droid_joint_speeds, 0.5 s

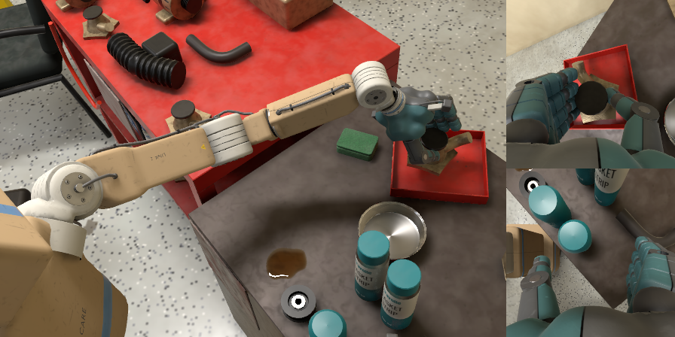R joints 59 1 73 34 -116 32, 627 10 111, -3 39 -92, 100 1 -3, 156, tips 0 -96 181, 43 93 184, 14 93 184, -14 93 184, -43 93 184. L joints 48 50 57 40 -72 63, 759 593 115, 57 12 -81, -19 -94 -28, 47, tips 0 38 179, 43 -34 183, 14 -34 183, -14 -34 183, -43 -34 183. Torso joints 363. Camera 561 -242 1136, -17 58 -80, 98 11 -13

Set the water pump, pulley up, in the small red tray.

[0.00, 0.00, 0.00, 0.00, 0.00, 0.00, 0.00, 0.000, 0.000, 0.000, 0.000, 0.000, 0.000, 0.000, 0.000, 0.000, 0.000, 0.000, 0.000, 0.000, 0.000, 0.000, 0.06, -0.03, -0.10, -0.04, 0.03, -0.01, 0.80, 0.000, 0.000, 0.000, 0.000, 0.000, 0.000, 0.000, 0.000, 0.000, 0.000, 0.000, 0.000, 0.000, 0.000, 0.000, 0.000]
